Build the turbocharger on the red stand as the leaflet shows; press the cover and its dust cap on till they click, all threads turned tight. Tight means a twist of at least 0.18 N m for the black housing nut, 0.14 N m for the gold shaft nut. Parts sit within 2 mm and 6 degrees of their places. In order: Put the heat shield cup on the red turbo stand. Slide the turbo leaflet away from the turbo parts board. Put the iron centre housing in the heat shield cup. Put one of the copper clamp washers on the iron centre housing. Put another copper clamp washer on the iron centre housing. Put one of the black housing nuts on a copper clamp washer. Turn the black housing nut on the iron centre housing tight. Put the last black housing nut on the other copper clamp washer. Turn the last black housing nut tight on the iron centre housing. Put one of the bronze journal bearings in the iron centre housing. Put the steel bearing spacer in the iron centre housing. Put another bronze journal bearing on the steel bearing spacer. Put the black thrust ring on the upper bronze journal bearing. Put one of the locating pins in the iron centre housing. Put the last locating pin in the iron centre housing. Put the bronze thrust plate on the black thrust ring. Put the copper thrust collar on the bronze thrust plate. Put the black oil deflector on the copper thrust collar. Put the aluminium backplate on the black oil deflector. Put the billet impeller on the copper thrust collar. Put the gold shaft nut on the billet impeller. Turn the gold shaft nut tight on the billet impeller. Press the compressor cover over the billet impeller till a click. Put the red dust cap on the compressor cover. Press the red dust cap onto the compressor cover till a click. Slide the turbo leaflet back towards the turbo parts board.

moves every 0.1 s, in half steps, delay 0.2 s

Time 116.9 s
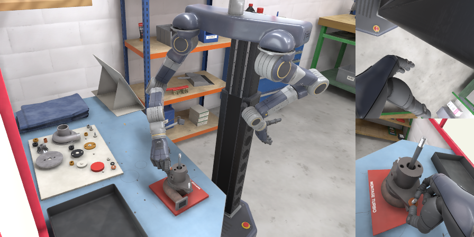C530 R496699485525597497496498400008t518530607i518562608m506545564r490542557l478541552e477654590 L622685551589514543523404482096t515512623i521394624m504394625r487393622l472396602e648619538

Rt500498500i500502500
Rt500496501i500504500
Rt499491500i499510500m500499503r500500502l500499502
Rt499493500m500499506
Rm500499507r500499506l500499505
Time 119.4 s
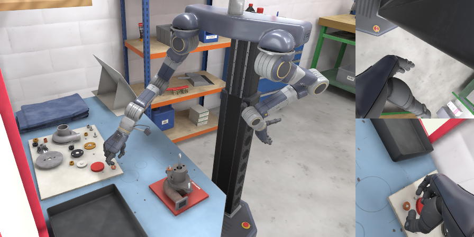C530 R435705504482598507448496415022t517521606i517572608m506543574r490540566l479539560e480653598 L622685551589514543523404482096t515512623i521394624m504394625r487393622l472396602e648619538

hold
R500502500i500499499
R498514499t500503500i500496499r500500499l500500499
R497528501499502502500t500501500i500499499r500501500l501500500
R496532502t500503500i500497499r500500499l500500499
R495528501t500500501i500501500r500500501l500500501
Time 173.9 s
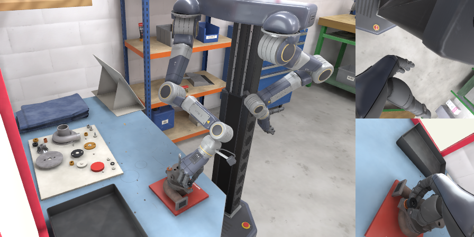C530 R516693459493598518408500462016t513531624i523563624m506561624r491540561l479540555e504630523 L622670551589514543523404482096t515512623i521394624m504394625r487393622l472396602e648603538

R496498500500546500500t505511497m500498499l500501498
Rt505509498i500497499m500499500r500501498
Rt505511497i500496499m500498499r499501498l500501499
Rt505515496i499494499m500496499
Rt504512497i499496499m500497499
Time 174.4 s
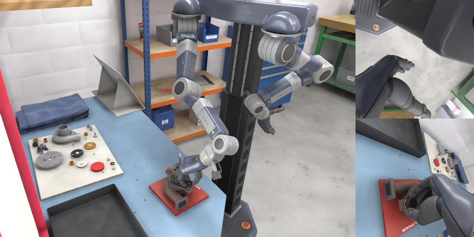C530 R517693459502598520400500508018t513530624i523564625m506562624r490541557l479541552e512623516 L622670551589514543523404482096t515512623i521394624m504394625r487393622l472396602e648603538

R497498498500498500500t501504500i500499500m500499500r500500501
R497498498500490500500t500499500i500501500m500501500
R497498498500464500500t500498500i500502500m500503500
R500500500498434499500t500498500i500503500m500503500
R501500503498410499500i500501500e429546558
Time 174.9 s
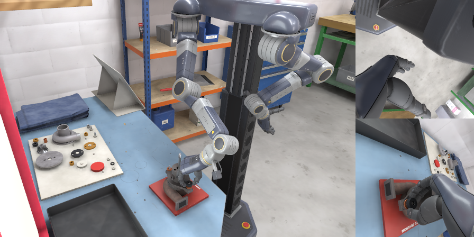C530 R516692459500598520400500501020t513528624i524564625m506562625r490542557l478541551e510625519 L622670550589514543523404482096t515512623i521394624m504394625r487393622l472396602e648603538

R501500505500396500500
R503500506500392500500t500501499i500499500
R504500505500390500500t500502499e429534586
R504500505498390499500
R501500505498392499500t500499500m500501500l500499501e436514581
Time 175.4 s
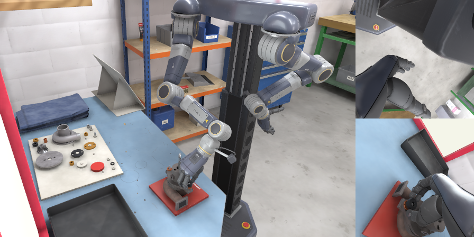C530 R516693459485598513438501422024t514527624i523566625m506565625r490542557l478541552e490637538 L622670551589514543523404482096t515512623i521394624m504394625r487393622l472396602e648603538

R500498504498404499500t500499500
R498498503500422500500r500499501
R499500502500454500500r500500502l501500502
Rr500500502
Rr500500501
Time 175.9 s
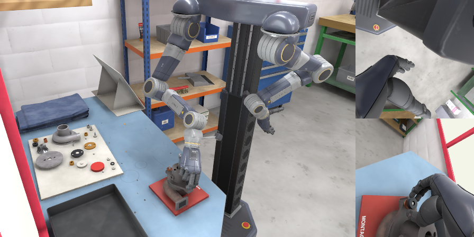C530 R516692459480598496520500402025t514526624i524566625m506566625r490541558l478540552e476637552 L622670551589514543523404482096t515512623i521394624m504394625r487393622l472396602e648603538

Ri500501500m500501500r500499501l500499501
Rt501500500r500499503l500500502
Rr500499505l500500502
Ri500501500l500500502
Rr500500502l500500502
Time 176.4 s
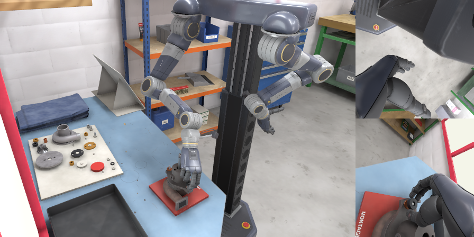C530 R517693459481598496523500403025t514526624i524566625m506567625r490540561l478540555e476637552 L622670551589514543523404482096t515512623i521394624m504394625r487393622l472396602e648603538

Rr500500502
R499500502m500501500l500500502
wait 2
R500500500500502500500t501504500i500496500m500496500l501499501
R500500500500512500500e505502496
R500498500500538500500
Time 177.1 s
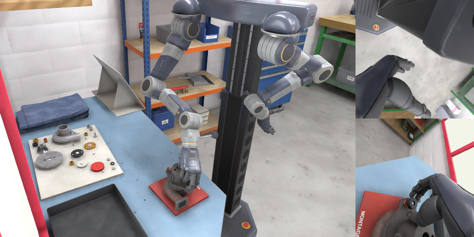C530 R516693459481598496522500403026t514526624i524567625m506568625r490540566l478540559e476637552 L622670551589514543523404482096t515512623i521394624m504394625r487393622l472396602e648603538

R501498498500566500500t501505499
R501500498500588500500t502519494i499491497m500494497r500501498l500501498e554504451
R501500498499604502500t504531487i498486495m499488494r500500497l501500497
R498498496499610502500t505527489m499490495l501500497
R496498495499610502500t505526490i498486495m500490496r500500497l501500498e570466409
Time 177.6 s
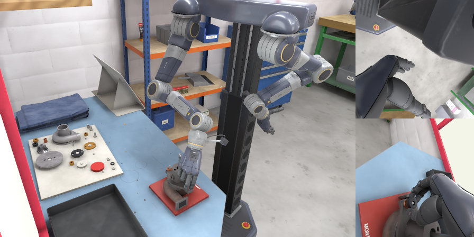C530 R516693459482598507467501406017t514531623i524564625m506562624r490540565l479539558e488638542 L622670551589514543523404482096t515512623i521394624m504394625r487393622l472396602e648603538

R496496495499612502500t505524491i498487496m500492497r500500497l500500498
R493496496500610500500t505522492i498489496m500493498l500500498
R493498496500596500500t506519494i498491498m500495499r500500497l500500498
R495496497502578501500t506516495i498494498m500497499l500501498
R496498500500548500500t507513497i499495499m500498499r500501497l500501498
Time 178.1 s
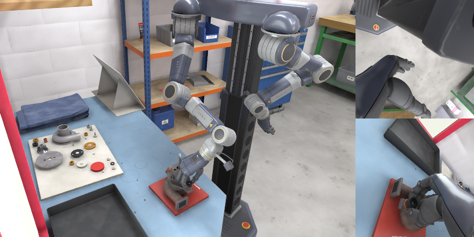C530 R516693459497598519402500480016t512531624i524562625m506561624r490540561l479539555e508627521 L622670551589514543523404482096t515512623i521394624m504394625r487393622l472396602e648603538

R496498500t506509498i499496499m500499499l500501498
Rt505507499i499497499
Rm500499500r500501499l500501499
Rt503506499m500500501
R497498498500496500500t501502499i500499500m500501500
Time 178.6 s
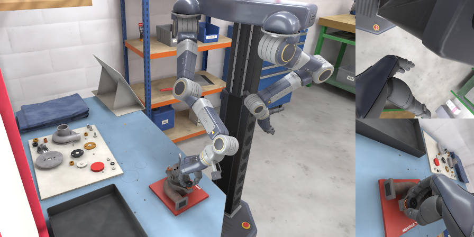C530 R516693460502598520400500509018t514529624i523563625m506562624r490541557l478541552e513623517 L622670551589514543523404482096t515512623i521394624m504394625r487393622l472396602e648603538

R497498498500488500500t500500499i500501500r500499501l500499501
R497498498500462500500t500498500i500502500m500502499
R500500500500434500500t500498500i500503500m500503500
R501500503500412500500e432546557
R501500505500398500500m500501500
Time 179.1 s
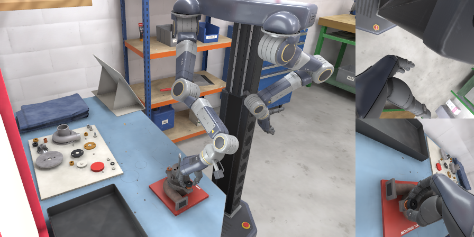C530 R516693459497598520401500488023t514527624i523565625m506564624r491540558l478540552e507628522 L622670550589514543523404482096t515512623i521394624m504394625r487393622l472396602e648603538

R503500506500392500500
R504500505498390499500e428534588
R504500505499390497500t500501500m500501500r500500502l501500501
R503500506500392500500t501500500i500501500m500502501l500500503e442516584
R501498505500404500500t501500500r499501504l500499503
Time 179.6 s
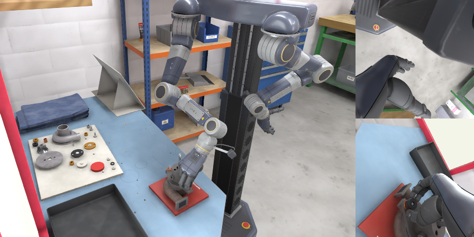C530 R516693459482598509456500410025t514526624i523567625m506565624r491540558l478540552e487639544 L622670551589514543523404482096t515512623i521394624m504394625r487393622l472396602e648603538

R499498502498422499500r500500504
R497500501498454499500r500500504l500500502
R497500501r500500504l501500502
Rr500500502
Rr500500502l500500502
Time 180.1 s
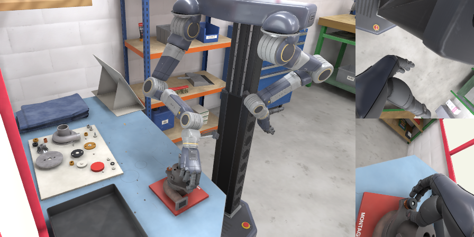C530 R516693459481598495523500403026t515526624i523568625m506567625r490540564l478540556e478638553 L622670551589514543523404482096t515512623i521394624m504394625r487393622l472396602e648603538

Rt500504500i500496500m500497500l500500502
R499500502500504500500i500495500m500496500
R499500502500512500500t501500500i501500500m500501500e503500495
R500500500500536500500t501509498i500496499m500496499r500500499
R501500498502566501500t502519494i499491497m500492497r500500497l500500497
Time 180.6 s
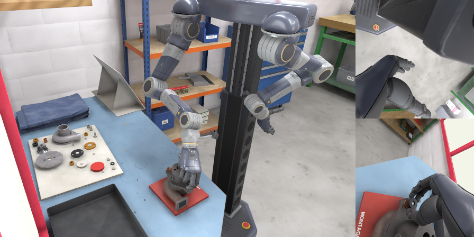C530 R516693459481598496519500402022t515528624i524565626m506564625r490540566l478539559e478638553 L622670551589514543523404482096t515512623i521394624m504394625r487393622l472396602e648603538

R501500498502590501500l501500497e552502447
R499498497500604500500t503519494i498491497m500493497r500500497
R498498496499610502500t504519493i498490497r500500497l501501498
R498498496499612502500t505521493i498489497m499492497r500500497l500501498
R496498495499612502500t505522492r500500497l500500498e571454410
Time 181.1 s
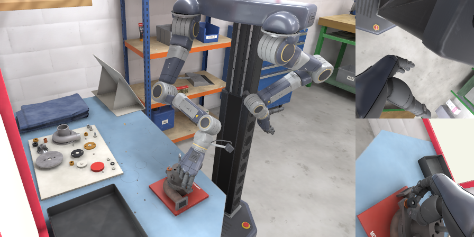C530 R516693459485598513439501421016t513531624i524563625m506561624r490540562l479540556e493637538 L622670551589514543523404482096t515512623i521394624m504394625r487393622l472396602e648603538

R495498497499608502500t505520494i499491498m499494498r500500497l500500498
R494496499500598500500t505518495i499493498m500496499l500501498
R494498499500580500500t505515496i499494498m500497499r500501497l500501498
R496498500500546500500t505512497i499496499m500499499l500501498
R496498500500516500500t505509498i499498499m501500500
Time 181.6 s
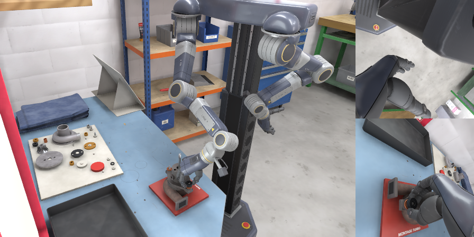C530 R516693459500598520400500502017t513530624i524562625m506561624r490540558l479541552e511625518 L622670550589514543523404482096t515512623i521394624m504394625r487393622l472396602e648603538

Rt505506499i499499500m501501500r499501499
Rr499502500
Rt503505499i500499500r500501500l500500501
R497498498500498500500t500502500l500500501
R497498498498490499500t499500500i500501500r501499500l501500500
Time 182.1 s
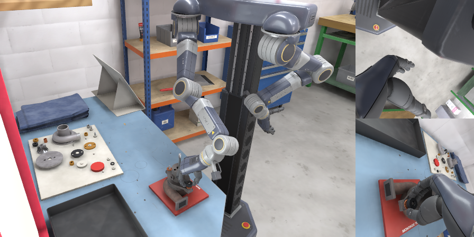C530 R516693459502598520400500509019t514529624i523564625m507562625r490542557l478541551e513623516 L622670551589514543523404482096t515512623i521394624m504394625r487393622l472396602e648603538

R498500499498462499500t500498500i500502500m500502500r500499500l500500499
R499500502500434500500t501498500i500503500m500503500
R501500503500412500500e435546559
R504500505500396500500t500500499
R505500507500390500500
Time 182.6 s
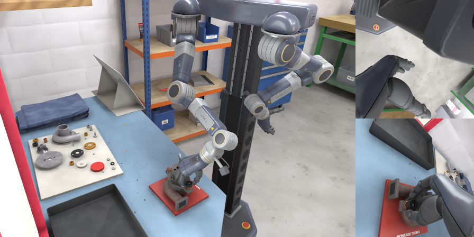C530 R516693459493598518407500463026t514525625i523566625m507565625r490541557l478541551e503631525 L622670550589514543523404482096t515512623i521394624m504394625r487393622l472396602e648603538

R503500506500390500500t499501499e429536590
R501500505500390500500t500500501m500501500r500499504l500500501
R501500505498392499500t501500501i500501500m500502501l501498505e443516585
R502498504498404499500l501499504
R501498503500422500500r500500505l501498504
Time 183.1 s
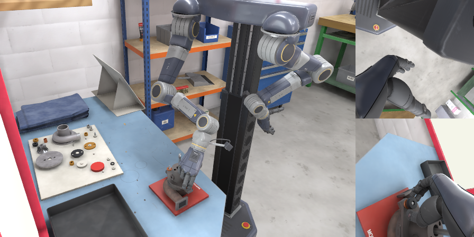C530 R516693459480598503486500401026t514525625i523567625m507566625r491540560l478541553e485640549 L622670551589514543523404482096t515512623i521394624m504394625r487393622l472396602e648603538

R497500501500456500500l501498503
R497500501500486500500
Rr500500502l500500502
hold
Rt500505500i500496500m500496500l500501502
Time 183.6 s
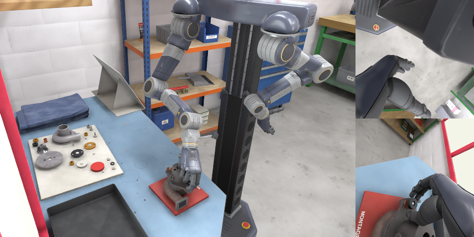C530 R516693459480598495523500403027t515526625i523567625m507567625r491540565l479538558e479639554 L622670551589514543523404482096t515512623i521394624m504394625r487393622l472396602e648603538

R499500502500504500500t501510498i500496499m500496499l500501501
R499500502500512500500t500504500i500497500m500497500
R500500500500536500500t501507498i500497499m500497499
R501500498500566500500t501512497i499494499m499495498r500500497l500500497e539508472
R501500498500590500500t502514496i499493498m499494498
R499500497500604500500i499493498l501500497
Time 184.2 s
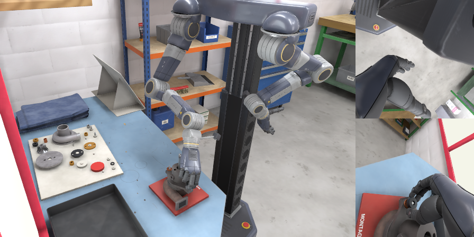C530 R516693459480598500503500400019t514530624i524565625m507563625r491540566l479539559e484640551 L622670551589514543523404482096t515512623i521394624m504394625r487393622l472396602e648603538

R498498496500610500500t504511497m500496499r500500497l501501498e556474408
R496498495499612502500t504509498i499495499m500498499l501501498
R495498497499612502500t504508498i499496499m500499499r499500497l500500498
R495498497500608500500t504508498i499498500m500501500r499500497l500500498
R495498497502596501500t504506499i500499500r500501498
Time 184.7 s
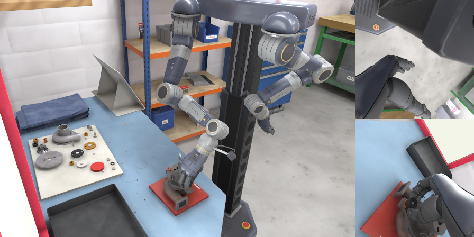C530 R516693459489598516417500444017t513530624i524563625m506561624r491540561l479540555e501633529 L622670551589514543523404482096t515512623i521394624m504394625r487393622l472396602e648603538

R494498499502580501500l500501499
R496498500500548500500r500502500
Rt504506499r499501501l500500501
Rt504505499
Rt503504499m501500500r500500502l500499502
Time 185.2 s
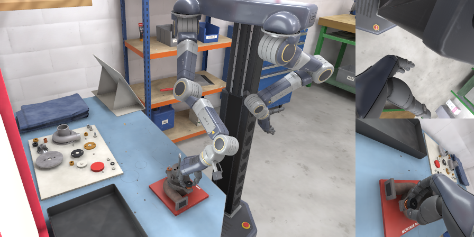C530 R516693459502598520400500509019t513529625i524564625m506562625r490541558l479541553e514623517 L622670550589514543523404482096t515512623i521394624m504394625r487393622l472396602e648603538

Rt502503499i500499499
R496500500498496499500t500501500i500499500m499500500r500501500l501500500
R496500500498488499500t500499500i500501500m499501500r500500499l500501499
R497500501500462500500t500498500i500502500m499502500
R499500502500434500500t500497500i500504500m500504500e448540541
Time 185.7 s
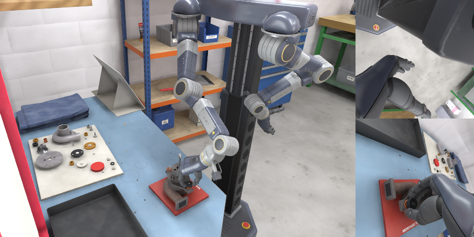C530 R516693459501598520400500507020t514528625i524564625m506563625r490541559l479540554e513624517 L622670550589514543523404482096t515512623i521394624m504394625r487393622l472396602e648603538

R501500503498412499500i500503500m500503500
R501500505501396498500m500501500
R503500506501390498500
R504500505498390499500e433536591
R504500505498390499500t501500500m501501500r500500502l500500502
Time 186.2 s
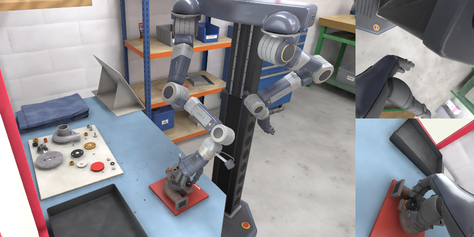C530 R516693459487598516423501436027t514525625i524568625m506566625r490541559l478541554e495637535 L622670550589514543523404482096t515512623i521394624m504394625r487393622l472396602e648603538

R504498505500392500500t501501499e449518584
R502498504498404499500r500501504l501498503
R498498503498422499500r500500504l501498503e454494538
R496500502498456499500l501499503
R496500500500486500500r500500502
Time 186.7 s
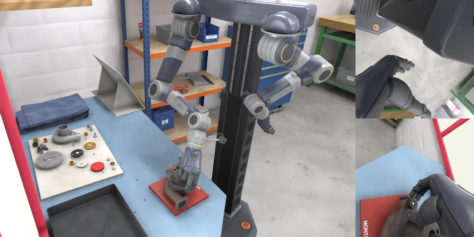C530 R517693460481598498510500401027t515526624i524568625m506567625r490541562l478540556e481640554 L622670551589514543523404482096t515512623i521394624m504394625r487393622l472396602e648603538

Rr500500502l500500502
hold
R499500502500502500500t500503500i500496500m500497500
R499500502500504500500i500495500m500496500
R500500500500512500500t500503500i500496500
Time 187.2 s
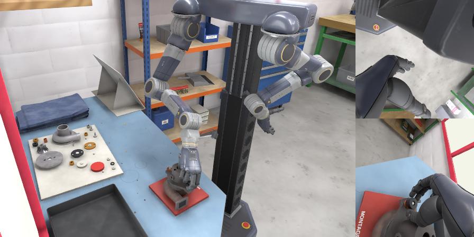C530 R516693459481598495523500403026t515526624i524568625m506567625r490541565l478539560e480639554 L622670551589514543523404482096t515512623i521394624m504394625r487393622l472396602e648603538

R500500500500538500500t500499500i500499499m500501500
R500500500500566500500t501509498i499495499m500497499r500500499l501500499e539506472
R500500500500588500500t502517495i498491497m499493497r500500497l501500497
R499500497500604500500t503522493i498488497m499490496
R498498496500610500500t503523492i498488496m499491496r500500497l501500497e554472404
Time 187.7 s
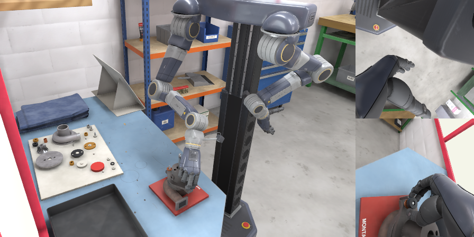C530 R516693459481598503486500401019t514530624i524564625m506563624r490541565l479539559e488640548 L622670551589514543523404482096t515512623i521394624m504394625r487393622l472396602e648603538

R498498496499610502500t504524491i498486495m500491496r500500497l501500497
R496498495499610502500t504525491m500491497
R495496497500608500500t505522493i498489497m500493498r500500497l500500498
R495496497500596500500t505519494i498491497m500494498l500500498
R495498497500580500500t505516495i499493498m500496498r500501497l500500498
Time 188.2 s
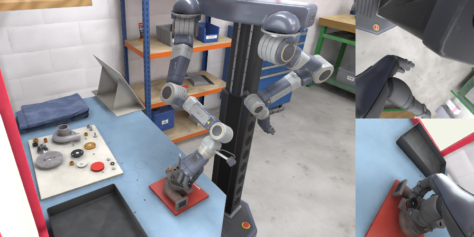C530 R516693459492598518407500462016t512530624i524562625m506561624r490540560l480539555e506631525 L622670551589514543523404482096t515512623i521394624m504394625r487393622l472396602e648603538

R496498500501546498500t505511497i499495499m500498499l500501498
R496498500498516499500t505508498i499496499m500499499
R497498498498502499500t504506499i499496499m500499500r499501499l500501499
R497498498t503505499i499496499m500499500r499502499l500501500
Rt502504499i500497499m500499500r500501500
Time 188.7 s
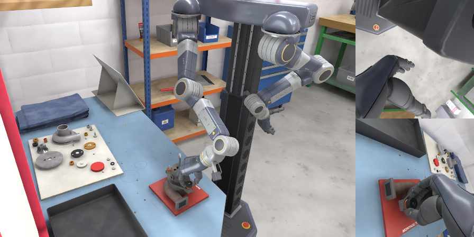C530 R516693459501598520400499509018t514530624i524563625m506562624r491541557l479540552e514623517 L622670550589514543523404482096t515512623i521394624m504394625r487393622l472396602e648603538

R498498499498496499500t501502500i500499500m500500499r501500500
R498498499498488499500t500500499i500501500m500501500r501499500l500499500
R498498499500462500500t500498500i500502500m500502500r500499500
R500500500500434500500t500498500i500503500m500503500
R501500503500412500500e432550560
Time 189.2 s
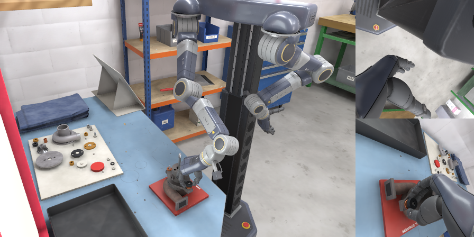C530 R516693459500598520400500501021t514528624i524564626m506563625r491542557l478540552e511626519 L622670550589514543523404482096t515512623i521394624m504394625r487393622l472396602e648603538

R501500505500398500500t500499500
R503502506501392498500
R503500506501390498500e432538592
R503500506498390499500t500501500i500501500m500501500r500500502l501500502
R502500504498392499500t501501500r500500504l501499503e449518588
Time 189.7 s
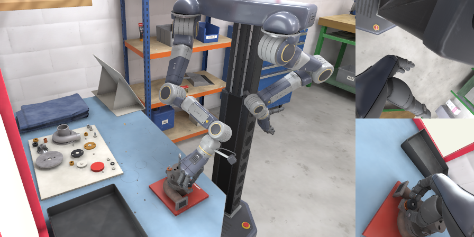C530 R516693459485598513438501422026t514525624i524567626m506566625r491541557l478540552e492639540 L622670551589514543523404482096t515512623i521394624m504394625r487393622l472396602e648603538

R502498504498404499500m500502501r500499503
R499498502498422499500t501500500r500499506l500500505
R497500501500454500500
hold
R499500502500498500500r499500502l500500502
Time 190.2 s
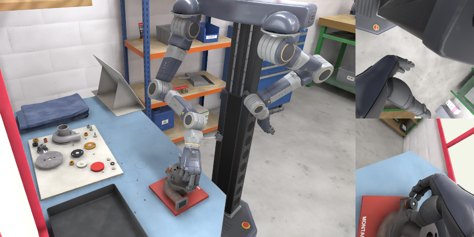C530 R516693459481598496520500402026t515526624i524568626m506567625r491540563l479539557e482640555 L622670551589514543523404482096t515512623i521394624m504394625r487393622l472396602e648603538

hold
hold
R500500500500504500500t500504500i500495500m500496500
R500500500500512500500t500505499i499496499m500497499
R500500500500538500500t501517496i499491498m500492497r500501498l501500498e521506487
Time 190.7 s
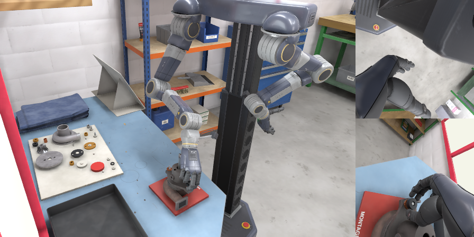C530 R516693459481598495523500403026t515526624i524567626m506567626r490540566l478539560e482640555 L622670551589514543523404482096t515512623i521394624m504394625r487393622l472396602e648603538

R500500500500566500500t503525491i498488496m500489495r500500497
R501500498500588500500t504524491i498488496l501500497
R499498497500604500500t505522492r500500497e544482417
R498498496499612502500t505521493i498487496m499492497r500500497l501500497
R496498495501612503500t505519494i498488497
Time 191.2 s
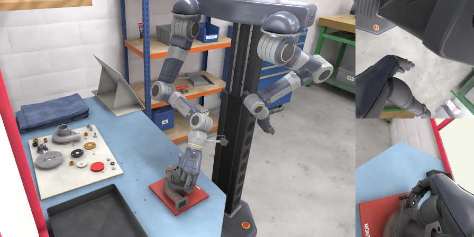C530 R516693460482598507467501405016t513532623i524564625m506562624r490540563l479539557e491640544 L622670551589514543523404482096t515512623i521394624m504394625r487393622l472396602e648603538

R496498495502612501500t505517494i499490497m500495498r500500497l500500498
R495498497500610500500t505515496i499493498m500497499l500500498
R494498499500598500500t505512497i499495498m500499500r500501497l500500498
R496498500500578500500t505510498i499496499m500499500l500501498
R497498501500546500500t505509498i499497499m500499500
